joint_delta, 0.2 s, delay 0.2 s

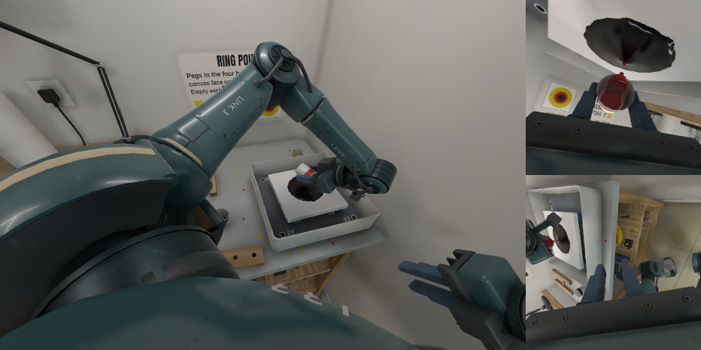R joints 37 28 -37 137 60 -98 86, 350 -41 156, 25 54 -80, -12 -81 -58, 26. L joints 107 18 -132 96 -98 106 165, 469 273 122, 6 84 -53, -99 -1 -12, 46. Torso joints 357. Base. Head 47 42. Camera 86 61 491, 51 54 -67, 73 -68 0

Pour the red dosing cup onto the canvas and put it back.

L477445474462499553505497 B500500500
